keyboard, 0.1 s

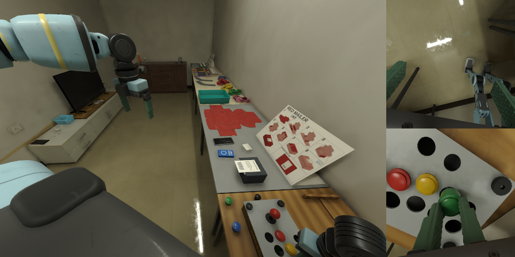R 338 549 72, 0 100 -1, 75 -1 -66, 22. L -210 240 437, 0 100 0, 89 0 -45, 110. Base. Camera 650, 0 59 81, 100 0 0

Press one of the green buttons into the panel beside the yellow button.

R> x10
